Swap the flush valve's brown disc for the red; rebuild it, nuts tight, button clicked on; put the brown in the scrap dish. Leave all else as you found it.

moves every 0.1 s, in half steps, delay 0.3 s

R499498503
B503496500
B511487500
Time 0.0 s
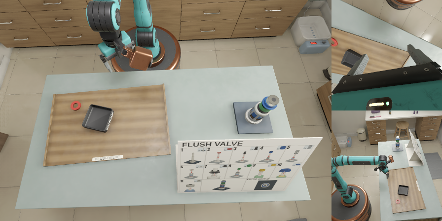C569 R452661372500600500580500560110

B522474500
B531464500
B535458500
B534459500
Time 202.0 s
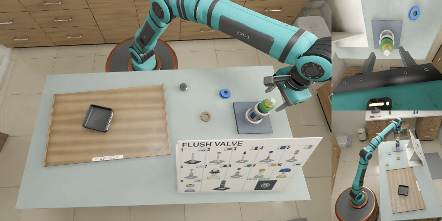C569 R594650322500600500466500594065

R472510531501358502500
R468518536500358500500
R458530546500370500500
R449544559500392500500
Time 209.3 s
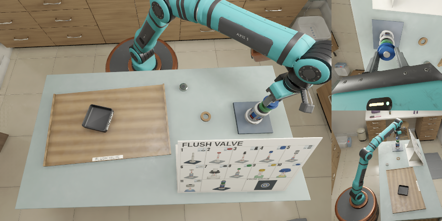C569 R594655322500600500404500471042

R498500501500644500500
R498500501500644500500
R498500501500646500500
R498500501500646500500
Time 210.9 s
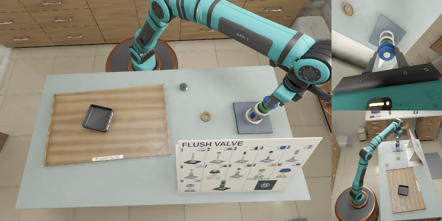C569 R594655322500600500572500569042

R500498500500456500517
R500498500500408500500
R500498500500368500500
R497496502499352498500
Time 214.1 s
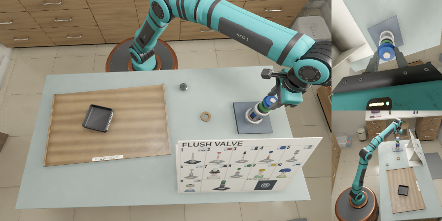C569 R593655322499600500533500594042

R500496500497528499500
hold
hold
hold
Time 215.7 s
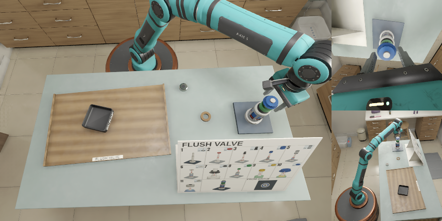C569 R594655322500600499446501584060

R498496501501344502500
R498498501501344502500
R497498502501352502500
R498498501501392502500
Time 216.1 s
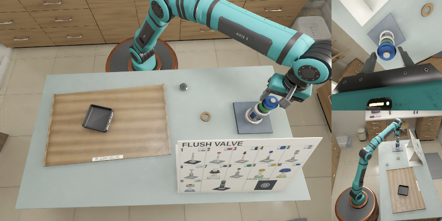C569 R594655322500600500402500517060

R498498501500444500472
R498496501500520500500
R497496502500582500500
R497496502500626500500
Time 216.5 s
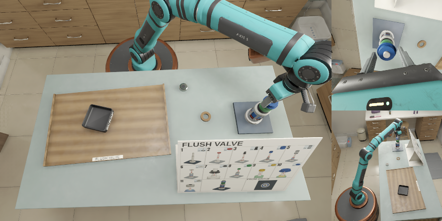C569 R594655322500600500411500454058

R497496502500646500500
R497496502500654500500
R498496501500656500500
R498496501500656500500
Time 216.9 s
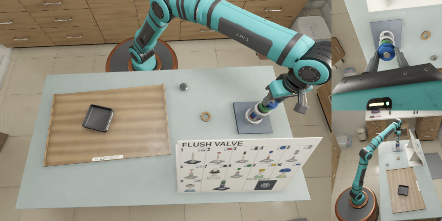C569 R594655322500600500400500504043

R498496501500654500500
R498496501500654500500
R498496501500654500500
R498496501500656500500
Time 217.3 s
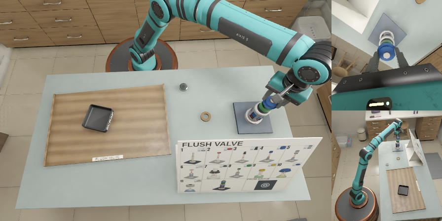C569 R594655322500600500436500577043

R498496501500656500500
R500496500500656500500
R500496500499648498500
R500496500499608498500
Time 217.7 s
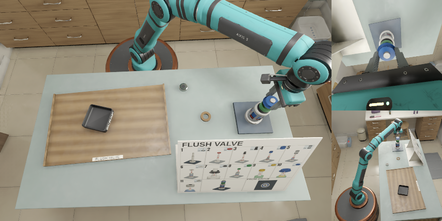C569 R593656322500600500513500599043

R500496500497564499500
hold
hold
hold
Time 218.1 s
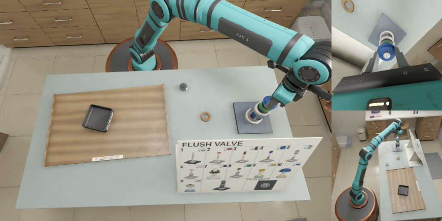C569 R594656322500600500570500571043

hold
R499496498499454498517
R497496499499406498500
R497496499500366500500
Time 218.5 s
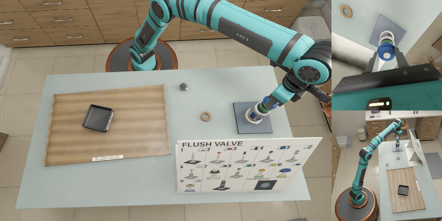C569 R594656322500600500574500568043

R498496501500350500500
R498496501500346500500
R498498501500346500500
R498498501500346500500
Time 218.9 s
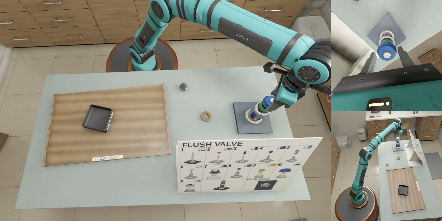C569 R594655322500600500526500597060

R497498502500346500500
R498498501501346502500
R498498501501344502500
R498498501501344502500
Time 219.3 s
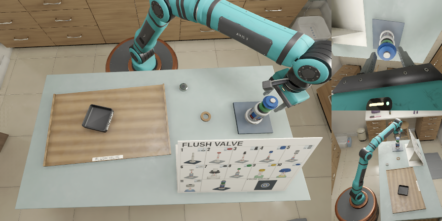C569 R594655322500600499447501585060

R498498501501344502500
R498496501501346502500
R498496501501354502500
R498498501501392502500
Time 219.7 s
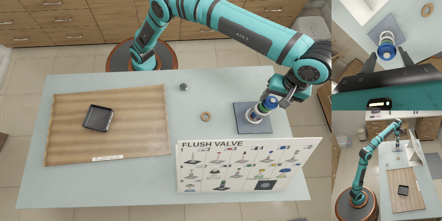C569 R594656322500600500401500517060

R497498502500444500472
R497498502500518500500
R497496502500582500500
R497496502500626500500
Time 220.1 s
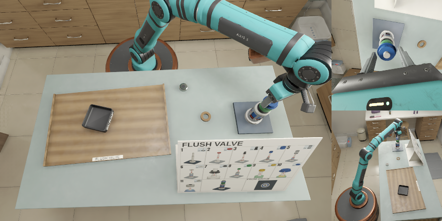C569 R594656322500600500411500455049

R497496502500648500500
R497496502500654500500
R498496501500656500500
R498496501500654500500
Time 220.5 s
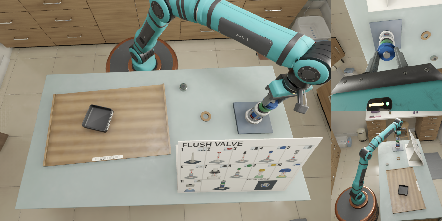C569 R594656322500600500400500504041

R498496501500654500500
R498496501500654500500
R498496501500656500500
R498496501500656500500
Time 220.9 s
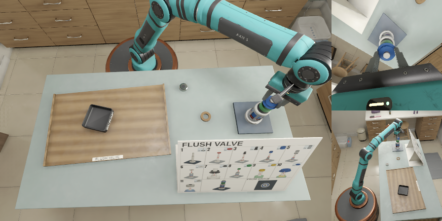C569 R594656322500600500436500576041

R498496501500656500500
R498496501498654501500
R498496501498648501500
R498496501498608501500
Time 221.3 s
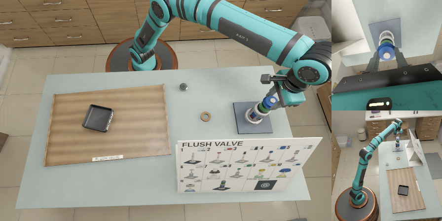C569 R594656322500600500513500599041

R498496501497564499500
hold
hold
hold
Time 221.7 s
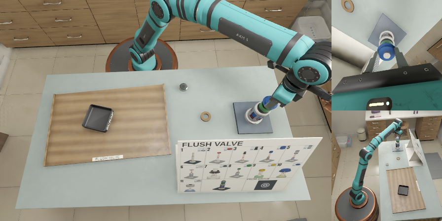C569 R594656322500600500570500571041

hold
R497496499500454500518
R497496499500408500500
R498498501500368500500
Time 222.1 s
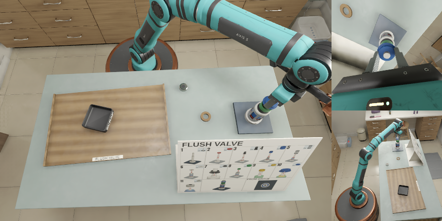C569 R594656322500600500573500568041

R498498501500352500500
R498498501500348500500
R498496501500346500500
R498498501500346500500
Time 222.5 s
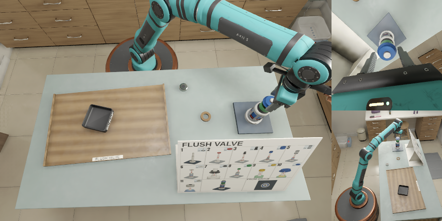C569 R594656322500600500526500597059

R498498501500346500500
R498498501500346500500
R498498501501344502500
R498496501501344502500
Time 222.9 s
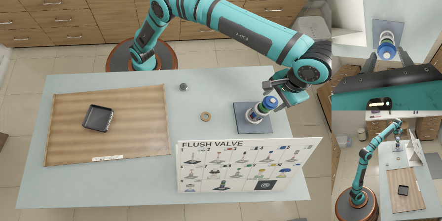C569 R594656322500600499447501585059

R498496501501344502500
R498496501501346502500
R497498502501354502500
R497498502501392502500
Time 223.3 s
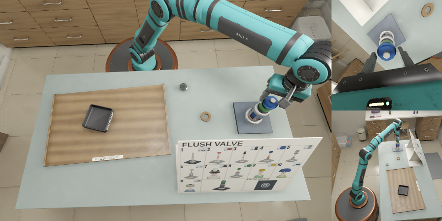C569 R594656322500600500402500517059

R498498501500444500472
R498498501500518500500
R498498501500582500500
R498498501500626500500
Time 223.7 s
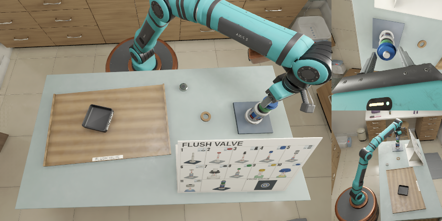C569 R594656322500600500411500455047

R498498501500646500500
R498498501500654500500
R498498501500654500500
R498498501500656500500
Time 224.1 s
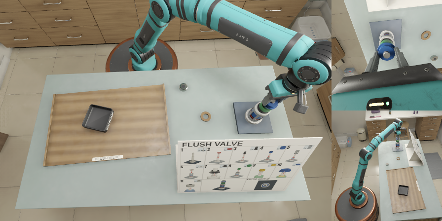C569 R594656322500600500400500504043

R498498501500654500500
R498498501500656500500
R498498501500654500500
R498498501500656500500
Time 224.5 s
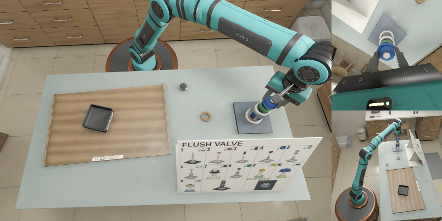C569 R594656322500600500436500577043

R498498501500654500500
R498498501500656500500
R498498501500648500500
R498498501500610500500
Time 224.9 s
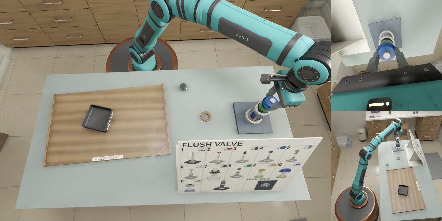C569 R594656322500600500513500599043

hold
hold
hold
hold
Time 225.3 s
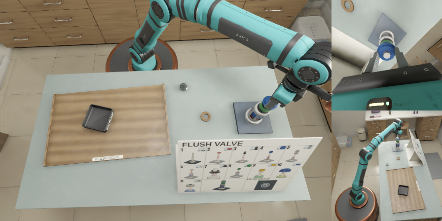C569 R594656322500600500571500571043

hold
R498498501500454500517
R498498501500408500500
R498496501500370500500
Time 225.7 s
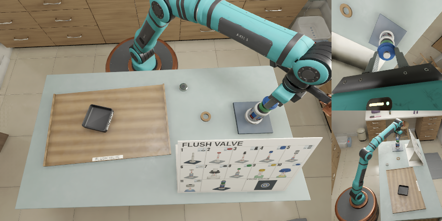C569 R594656322500600500573500568043

R497496502500354500500
R497496502500348500500
R496498500500346500500
R497498499502344499500
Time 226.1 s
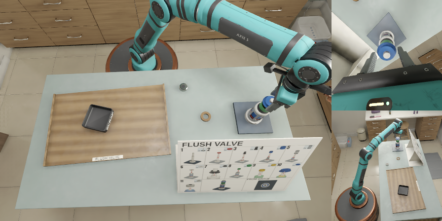C569 R594656322500600500526500596060

R497496499502344499500
R498496501503344501500
R498496501501346502500
R498498501501346502500
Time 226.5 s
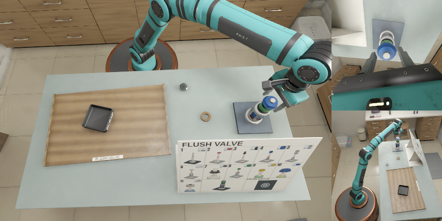C569 R594656322500600499447501584060

R498498501500346500500
R498498501500344500500
R498498501500352500500
R498498501501390502500
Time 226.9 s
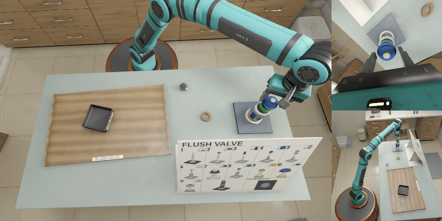C569 R594656322500600500402500518060

R498498501501444502472
R498498501499520503500
R497496502498584501500
R497496502498626501500
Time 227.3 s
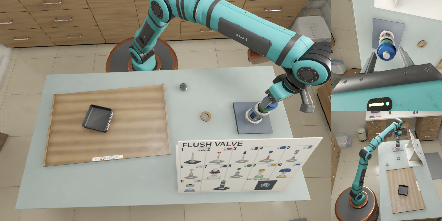C569 R594656322500600500411500454051

R497496502500646500500
R497496502500654500500
R497496502500656500500
R498496501500654500500
